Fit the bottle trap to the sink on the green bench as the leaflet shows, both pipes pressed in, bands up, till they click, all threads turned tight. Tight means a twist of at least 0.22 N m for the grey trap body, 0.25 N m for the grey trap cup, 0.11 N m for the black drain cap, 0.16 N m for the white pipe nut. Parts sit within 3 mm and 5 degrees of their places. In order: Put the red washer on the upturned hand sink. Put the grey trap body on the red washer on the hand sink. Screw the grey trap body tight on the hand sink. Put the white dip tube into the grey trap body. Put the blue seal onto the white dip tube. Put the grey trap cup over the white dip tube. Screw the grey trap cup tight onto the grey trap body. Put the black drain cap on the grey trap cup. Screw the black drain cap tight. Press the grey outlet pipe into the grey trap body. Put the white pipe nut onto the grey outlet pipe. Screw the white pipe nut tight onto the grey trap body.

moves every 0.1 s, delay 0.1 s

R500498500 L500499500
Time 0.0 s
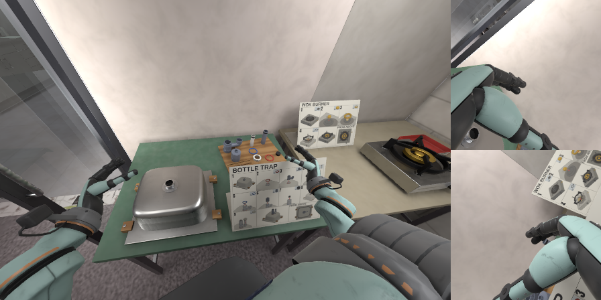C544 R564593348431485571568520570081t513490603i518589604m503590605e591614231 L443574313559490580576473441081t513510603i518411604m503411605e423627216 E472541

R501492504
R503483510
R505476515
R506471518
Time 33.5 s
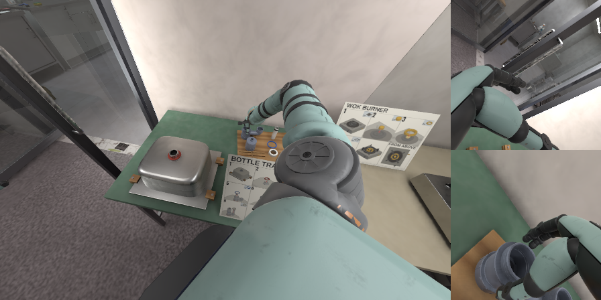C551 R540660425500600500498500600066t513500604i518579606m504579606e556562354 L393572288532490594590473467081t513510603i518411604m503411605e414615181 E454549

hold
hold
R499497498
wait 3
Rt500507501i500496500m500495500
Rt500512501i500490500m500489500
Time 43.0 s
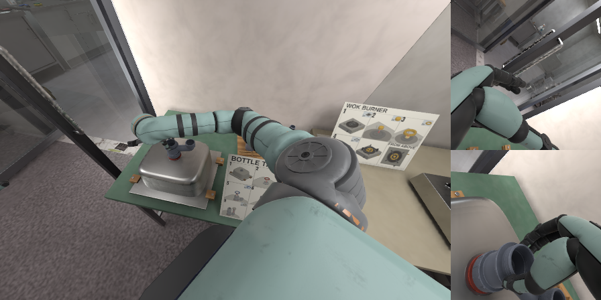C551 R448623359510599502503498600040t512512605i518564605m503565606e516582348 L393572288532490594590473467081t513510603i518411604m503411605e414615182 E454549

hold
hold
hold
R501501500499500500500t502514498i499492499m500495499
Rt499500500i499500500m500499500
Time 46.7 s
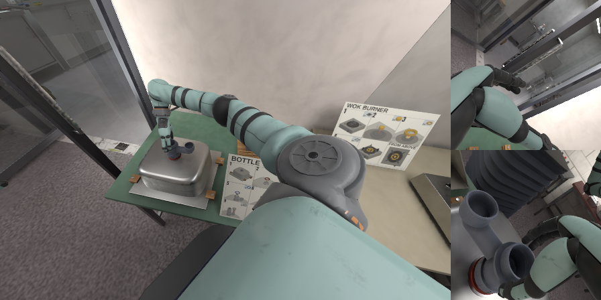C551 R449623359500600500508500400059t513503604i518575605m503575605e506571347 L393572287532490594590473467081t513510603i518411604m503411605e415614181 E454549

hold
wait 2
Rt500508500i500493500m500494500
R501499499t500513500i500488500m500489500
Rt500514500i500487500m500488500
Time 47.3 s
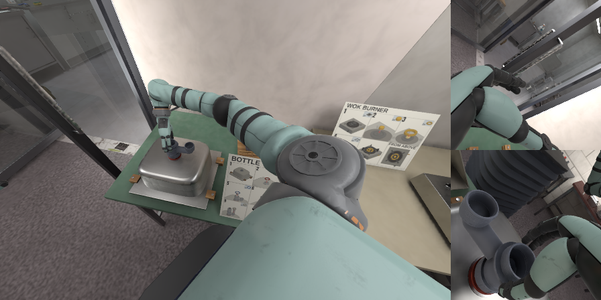C551 R449623359500600500508500400052t513507604i518571605m503572605e507571347 L393572287532490594590473467081t513510603i518411604m503411605e415614181 E454549

Rt500501500i500499500m500498500
Rt501509499i499496499
Rt501519497i499490498m500496498
Rt502525495i499485497m500493498
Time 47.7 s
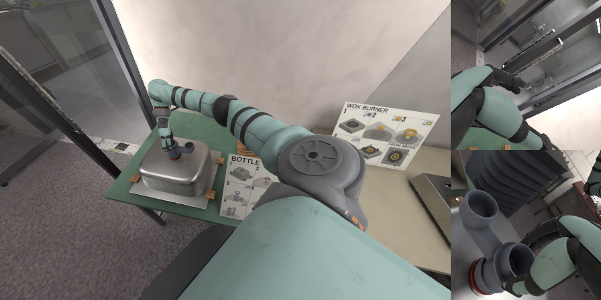C551 R449623359500600499508499400044t513511604i518567605m503569605e506571347 L393572287532490594590473467081t513510603i518411604m503411605e415614181 E454549

Ri499485498
R501499499500511500500
R501499499500532500500
R501499499500547500500
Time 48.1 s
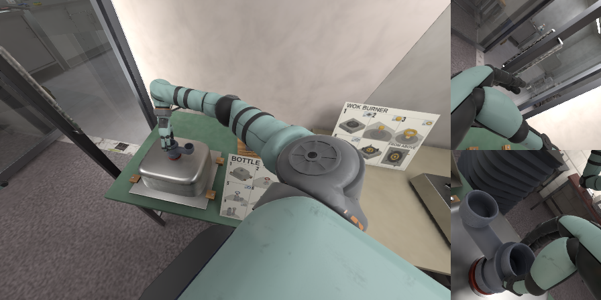C551 R449623359500600500485500401044t512512604i518567605m503569605e513573349 L393572287532490594590473467081t513510603i518411604m503411605e415614181 E454549

R501499499500553500500
R501499499500555501500
R500499499500556501500
R500500500500556501500
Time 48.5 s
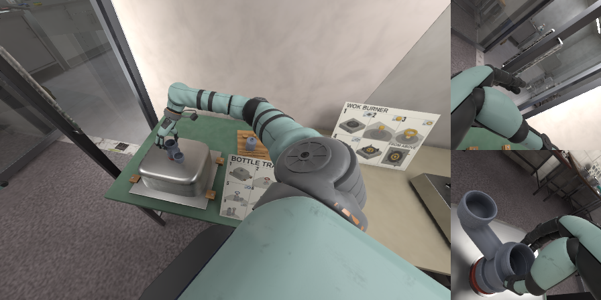C551 R448623358501600500417501444043t512513604i518567605m503570605e535576353 L393571287532490594590473467081t513510603i518411604m503411605e414614181 E454549

R500500500500555501500
R501500499500554500500
R500500499500555500500
R500500499500555501500
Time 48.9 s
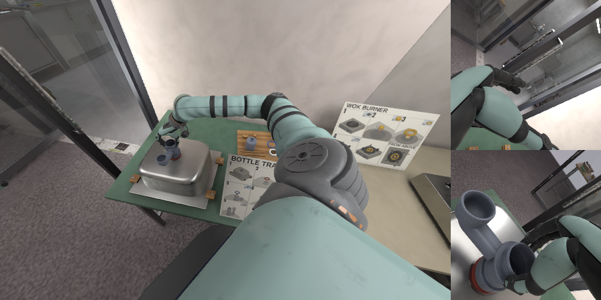C551 R448623359501600500403501523043t511513604i518567606m503570605e544572354 L393572288532490594590473467081t513510603i518411604m503411605e414614181 E454549

R500500499500555501500
R500500500500555501500
R500500500501554500500
R499499500501540500500
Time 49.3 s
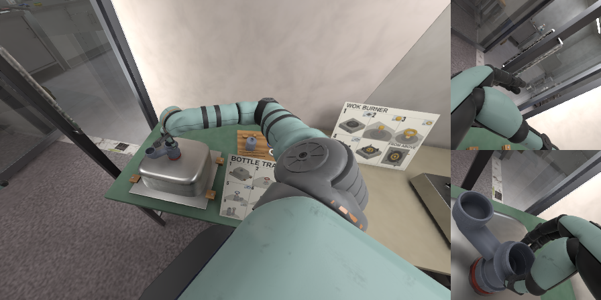C551 R448623359500600499451500587042t512513604i518567606m503569605e534578352 L393571288532490594590473467081t513510603i518411604m503411605e414614181 E454549

R499499500502519500500
hold
R500499500
hold
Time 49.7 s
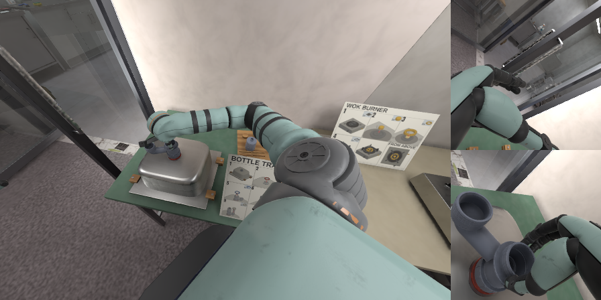C551 R448623359500600500466500594042t511513604i518567606m503569605e530579351 L393571288532490594590473467081t513510603i518411604m503411605e414614181 E454549

Rt502511499i500492499m501496500
Rt499500500i500499500m500499500
Rt500499500i500501500m500501500
R500499500500500500500t500499500i500502500m500502500
Rt501499500i500503500m500503500
Rt501498500i500504500m500504500
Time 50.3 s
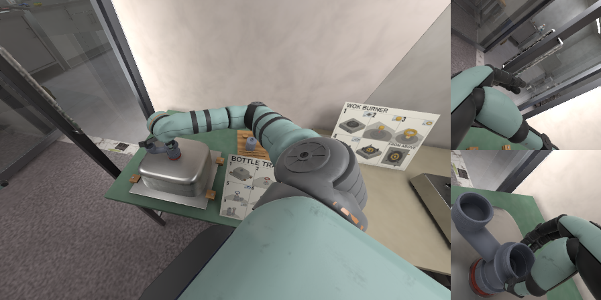C551 R448624359500600500466500594046t510510604i518568606m503570605e530579351 L393572288532490594590473467081t513510603i518411604m503411605e414614181 E454549

Rt502492500i500509500m500507500
Rt503491500i500506500m501504500
Rt502494500i500503500m501501500
Rt501499500
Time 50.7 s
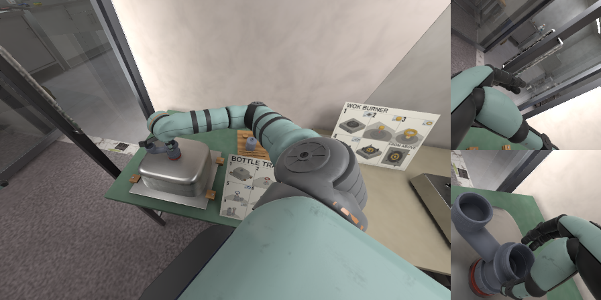C551 R448624359500600501466499594060t512503604i518575606m503576605e530579351 L393572287532490594590473467081t513510603i518411604m503411605e414614181 E454549

R501499499500488500500i500499500
R501499498500467500500
R501498498500452500500t500501500
R502498499500447500500
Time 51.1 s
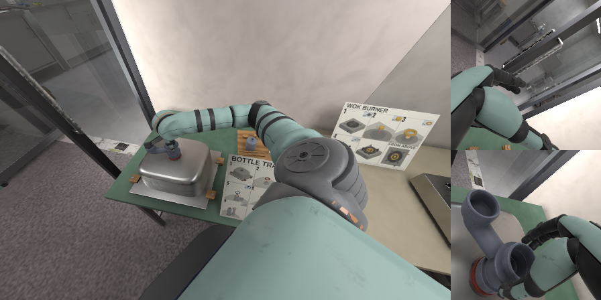C551 R448624359501600500438500578059t512503604i518575606m503575605e539576353 L393572287532490594590473467081t513510603i518411604m503411605e415614181 E454549

R502498499499445500500
R501498499499445501500
R500497500499446502500
R500497500499446501500
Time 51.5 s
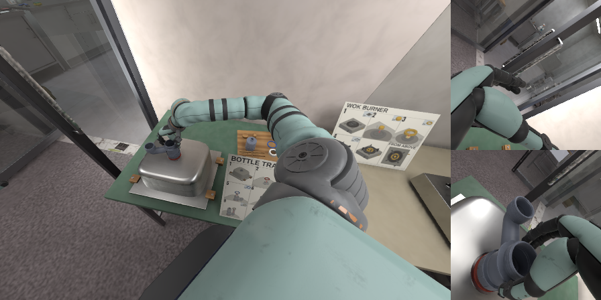C551 R449624358501600501400501508059t512503604i518575606m503575605e544571354 L393572287532490594590473467081t513510603i518411604m503411605e414614181 E454549

R500497500499446501500
R500497499499446501500
R500497498499446501500
R500498498500445500500
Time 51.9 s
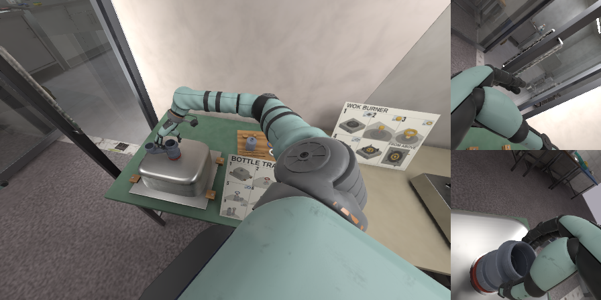C551 R449624359500600500425500433059t512504604i518575606m503575605e530574353 L393572287532490594590473467081t513510603i518411604m503411605e414614181 E454549

R500498499500445500500
R500497499500446500500
R500497498500458500500
R501497498501480499500
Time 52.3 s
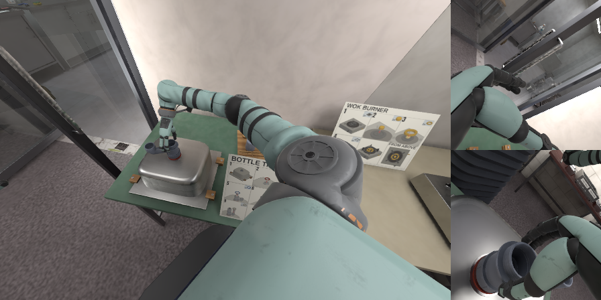C551 R449624359499600499495499400059t512504604i518575606m503575605e509571348 L393572287532490594590473467081t513510603i518411604m503411605e415614181 E454549

R501497499501495499500
R502498499
hold
Rt500506500i500496500m500494500
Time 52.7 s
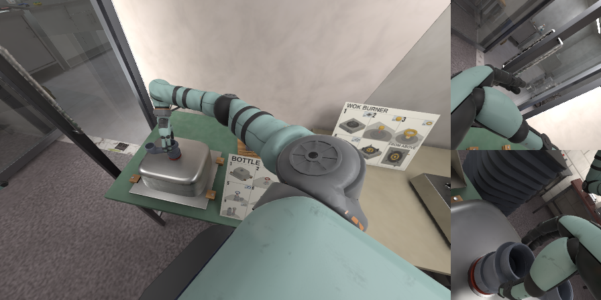C551 R449624359500600499505499400059t512504604i518575606m503575605e507571347 L393571287532490594590473467081t513510603i518411604m503411605e415614181 E454549

Rt500512500i500490500m500489500
Rt500512500i500489500m500488500
Rt500510500i500489500m500490500
Rt501507499i500498499m500498499
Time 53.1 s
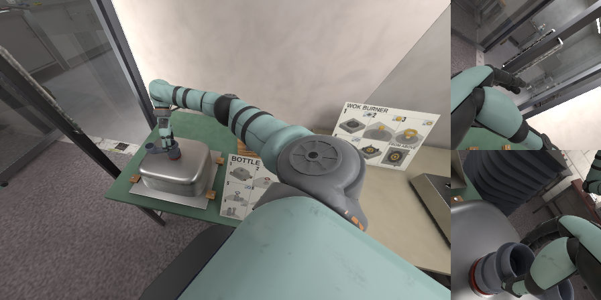C551 R449623359500600499505499400044t512511605i518566606m504568606e508571347 L393572287532490594590473467081t513510603i518411604m503411605e415614181 E454549

Rt501517497i499494498m500495498
Rt502525494i499488497m500492497
Rt502524495
R501499499500512500500m500491498
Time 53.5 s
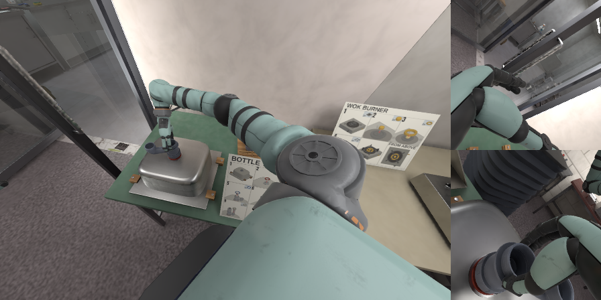C551 R449624359500600499505499400044t512512604i518567605m503569605e507571347 L393572287532490594590473467081t513510603i518411604m503411605e415614181 E454549

R500499498500533500500
R500499498500549500500
R501499499500555500500e554505512
R501499499500557501500
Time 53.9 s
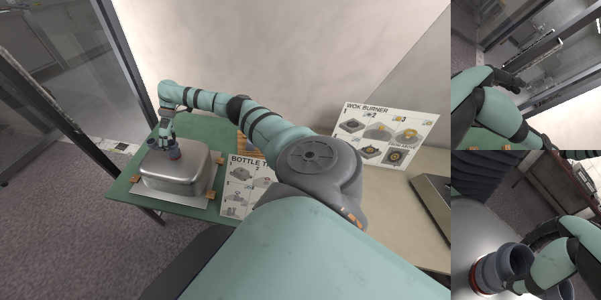C551 R449624358501600500453500412044t512512604i518567605m503569605e526574352 L393572287532490594590473467081t513510603i518411604m503411605e414614181 E454549

R501499499500557501500
R500499500500556501500
R500499500500555501500
R501500499500554501500
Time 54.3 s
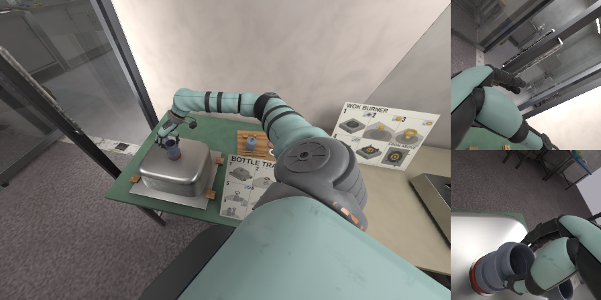C551 R448624359501600501403501477043t512513604i518567605m503569605e543570355 L393572288532490594590473467081t513510603i518411604m503411605e414615181 E454549

R501500498500554501500
R500500499499555501500
R500499499500556501500
R500499500500556500500
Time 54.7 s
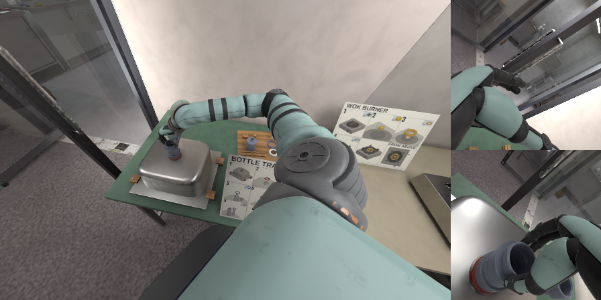C551 R448624359500600500417500556043t512514604i518568605m502570605e540572354 L393572288532490594590473467081t513510603i518411604m503411605e414615181 E454549

R499499500500555500500
R499499500501546500500
R499499499501524499500
R500498500501507499500
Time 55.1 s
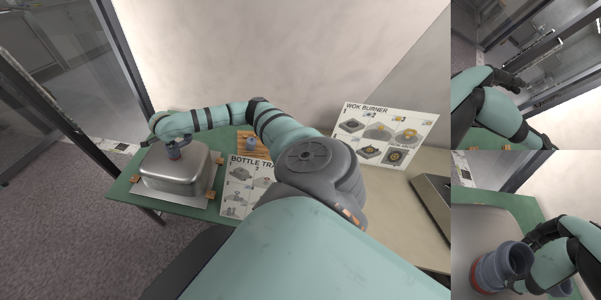C551 R448624359500600500475500597043t511513604i518568605m502569605e528576352 L393572288532490594590473467081t513510603i518411604m503411605e414615181 E454549

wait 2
R500498500t503520496i499487498m501492499
Rt502511499i499493500m501496500
Rt502497500i500502500m501502500
Rt501491500i500507500m501505500
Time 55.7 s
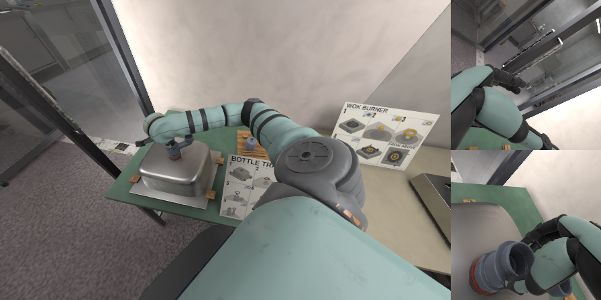C551 R448624359500600501477499597043t511513604i518567606m503569605e527576352 L393572288532490594590473467081t513510603i518411604m503411605e414615181 E454549

Rt502491500i500508500m501506500
Rt501492500
Rt500497500i500502500
hold
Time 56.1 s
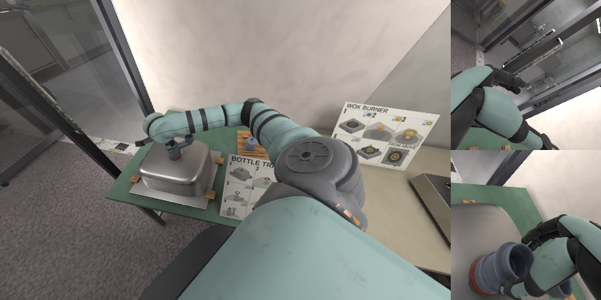C551 R448624359500600501477499597059t513504604i518575606m504575605e527576352 L393572288532490594590473467081t513510603i518411604m503411605e415615181 E454549

R501499499500492500500t500501500
R501499499499472500500
R501499499499455500500
R502498499500448501500
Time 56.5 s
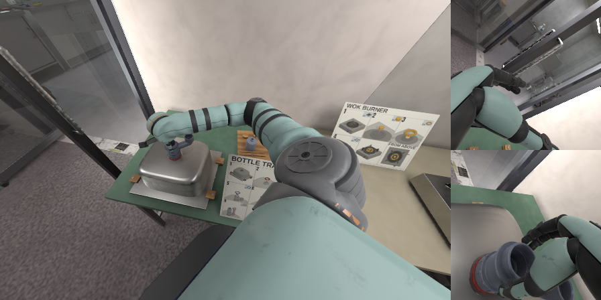C551 R448624359501600500451500587059t513504604i518575606m504575605e536575353 L393572288532490594590473467081t513510603i518411604m503411605e415615181 E454549

R502498499500446501500
R502499499499446500500
R501498499499447501500
R500497500499447501500i500499500m500499500
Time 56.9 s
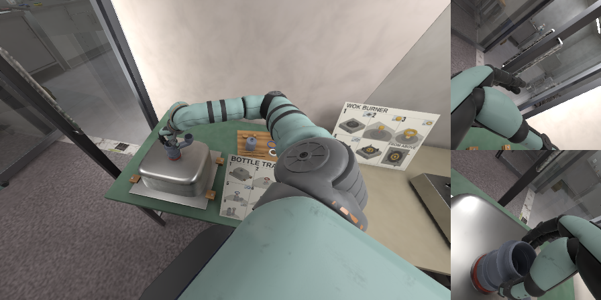C551 R449625358502600501403502524059t513504604i518575605m504575605e544569355 L393572288532490594590473467081t513510603i518411604m503411605e414615181 E454549

R500498500499447501500
R500498499499447501500
R500497499499446501500
R500497498499446501500
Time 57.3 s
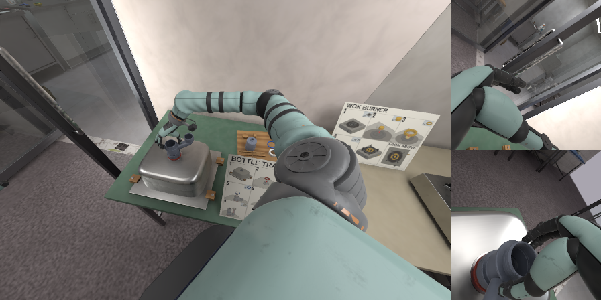C551 R449624359500600501415501447058t513504604i518575605m504575605e534572354 L393572288532490594590473467081t513510603i518411604m503411605e414615181 E454549

R501498498499447500500
R501498498500447499500
R500498498500455499500
R500497499500476499500
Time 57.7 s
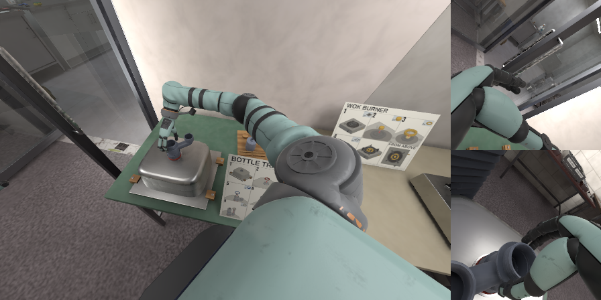C551 R449624358499600499478499402058t513504604i518575605m504575605e514572350 L393572287532490594590473467081t513510603i518411604m503411605e415615181 E454549

R501498499501493499500
hold
hold
hold
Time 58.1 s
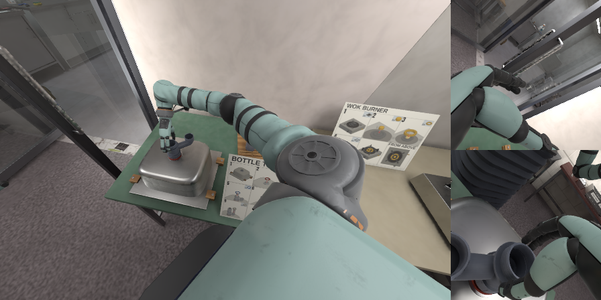C551 R449624359500600500491500400058t513504604i518575605m504575605e512571349 L393572287532490594590473467081t513510603i518411604m503411605e415615181 E454549

Rt500502500i500499500m500498500
Rt500507500i500493500m500493500
Rt500512500i500489500m500488500
Rt500512500i500489500m500488500
